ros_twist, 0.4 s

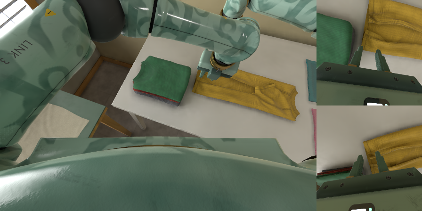R 566 -239 893, 5 -2 -100, -33 -94 0, 34. L 426 -196 895, 24 -9 -97, -34 -94 0, 34. Base. Head 0 69. Camera 145 0 1291, 36 0 -93, 0 -100 0

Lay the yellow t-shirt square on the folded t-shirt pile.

right_twist: {linear: {x: 0.002, y: 0.008, z: -0.081}, angular: {x: 0.00, y: 0.00, z: 0.00}}
right_gripper: {position: 0.034}
left_twist: {linear: {x: 0.002, y: 0.007, z: -0.080}, angular: {x: 0.00, y: 0.00, z: 0.00}}
left_gripper: {position: 0.034}
cmd_vel: {linear: {x: 0.000, y: 0.000}, angular: {z: 0.000}}
head: {pan: 0.00, tilt: 0.00}
